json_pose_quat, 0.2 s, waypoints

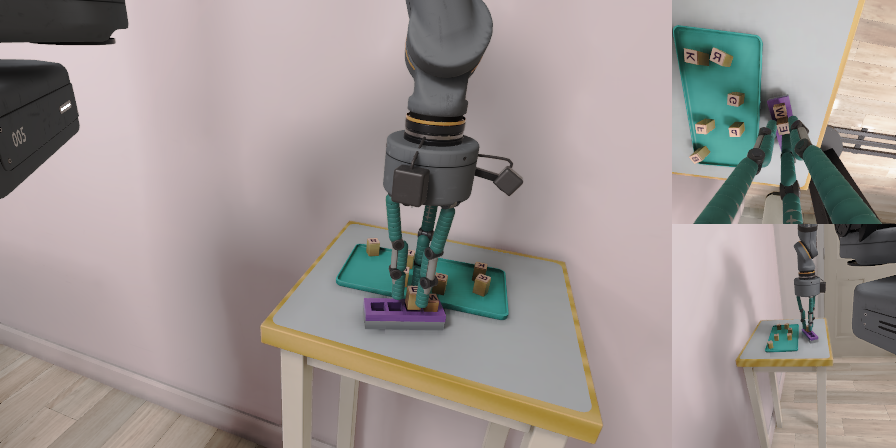R 542 -4 52, 1 0 -100, 26 -96 0, 21. Base. Camera 311 -416 361, 26 86 -43, 96 -27 4
{"arm": {"position": [0.542, -0.004, 0.052], "rotation": [0.000, -0.991, -0.133, -0.003], "gripper": 0.021}, "base": [0.000, 0.000, 0.000]}

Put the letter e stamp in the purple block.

{"arm": {"position": [0.542, -0.004, 0.050], "gripper": 0.012}}
